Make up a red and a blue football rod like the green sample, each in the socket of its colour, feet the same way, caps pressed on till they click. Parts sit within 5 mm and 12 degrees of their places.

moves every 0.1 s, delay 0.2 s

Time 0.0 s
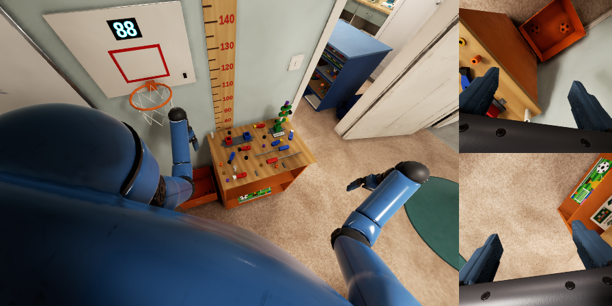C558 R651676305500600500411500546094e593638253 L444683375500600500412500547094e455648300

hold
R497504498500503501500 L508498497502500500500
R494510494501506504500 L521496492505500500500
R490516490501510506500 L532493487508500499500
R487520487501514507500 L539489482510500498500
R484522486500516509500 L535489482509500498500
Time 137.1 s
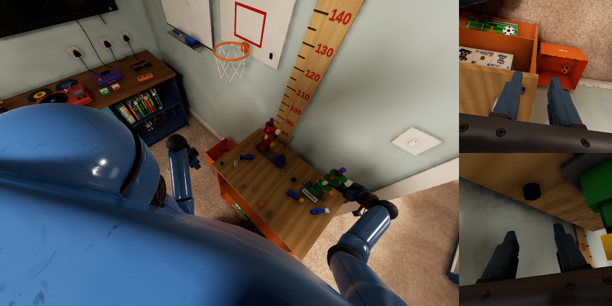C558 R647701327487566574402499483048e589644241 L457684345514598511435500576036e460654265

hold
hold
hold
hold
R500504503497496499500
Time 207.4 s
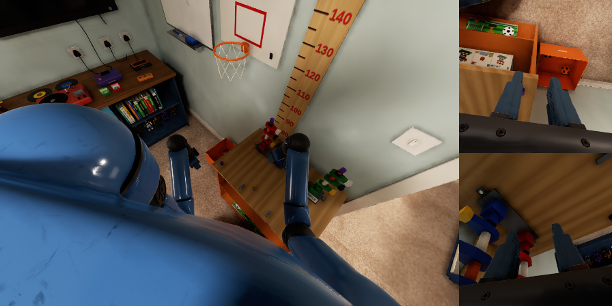C558 R556674347491596527406501466044e558645258 L457684345513599511436500576034e460654265

R473536472502503501500
R475535472502502501500
R479533473502502501500
R484531475
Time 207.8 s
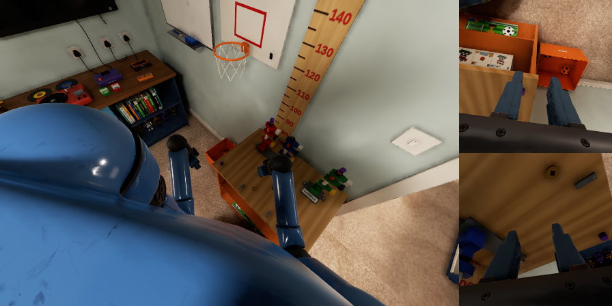C558 R544690335491595530404500471044e554651242 L457684345513598511436500576034e461654265

R490526482501501500500
R494519490
R497510496
hold
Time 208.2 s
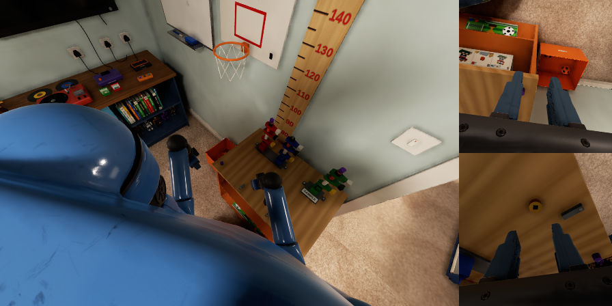C558 R538702326492594532404501473044e554653229 L457684345513598511436500576034e461654265

hold
R501500500
R500502501
R499510503503500501500
R499519505506500502500
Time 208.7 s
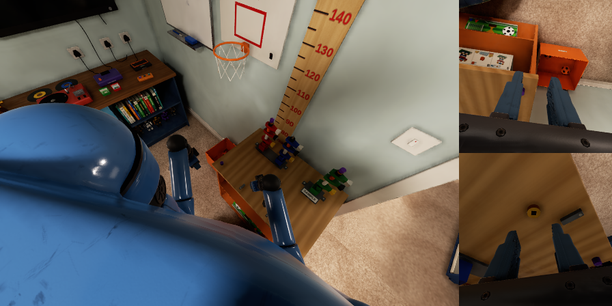C558 R537704325491594532404500473044e554654228 L457684345513598511436500576034e461654265

R499523504505500502500
R499523503504500501500
R500519501
R500514500
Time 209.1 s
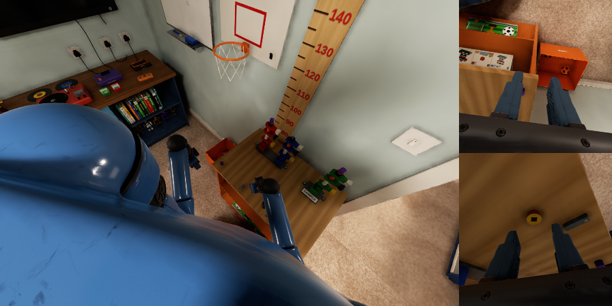C558 R537711327489592537404500473044e554654226 L457684345513598511436500576034e461654265

R500507500
hold
hold
R500500499500500500460
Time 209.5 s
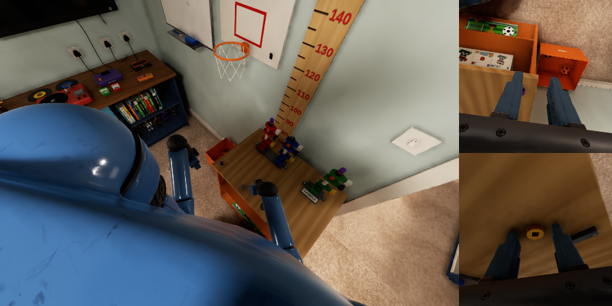C558 R537717327489591539404500473044e554654226 L457684345513598511436500576034e460654265

R500500499500500500460
R500499500500500500460
hold
R500500500500500500460
R500500500500500500472
hold
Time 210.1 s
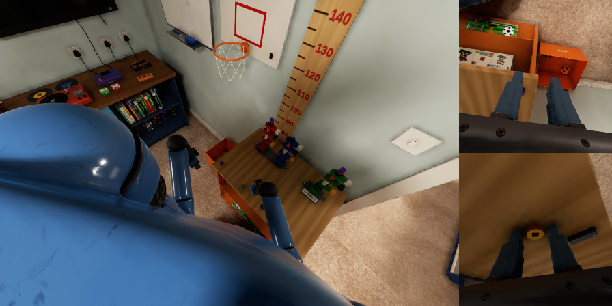C558 R537717327489591539404500473028e554654226 L457684345513598511436500576034e460654265

hold
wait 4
R500487500
R500473502
R504464512499496500500
